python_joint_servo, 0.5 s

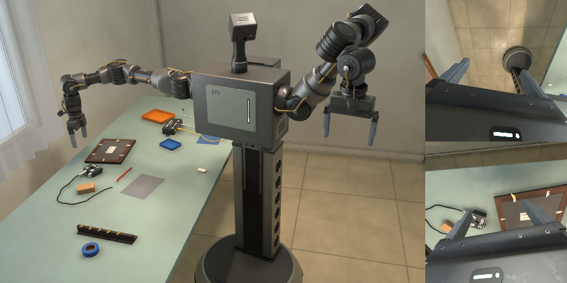R joints 84 99 -92 65 -82 6 124, 224 -796 123, 5 2 -100, -92 -39 -5, 110. L joints -6 146 9 95 -82 55 108, 385 502 496, 0 0 -100, 0 -100 0, 110. Torso joints 726. Base. Camera 1454 713 1048, -75 -46 -47, -50 87 -5
right.servo_j([1.473, 1.731, -1.607, 1.140, -1.424, 0.111, 2.157])
right.gripper.move(0.110)
left.servo_j([-0.103, 2.548, 0.164, 1.660, -1.423, 0.962, 1.878])
left.gripper.move(0.110)
torso.move(0.726)
base.move(0.000, 0.000, 0.000)

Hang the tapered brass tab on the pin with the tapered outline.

right.servo_j([1.500, 1.708, -1.669, 1.114, -1.420, 0.081, 2.144])
left.servo_j([-0.104, 2.551, 0.162, 1.656, -1.424, 0.965, 1.874])
base.move(0.000, 0.000, -0.001)
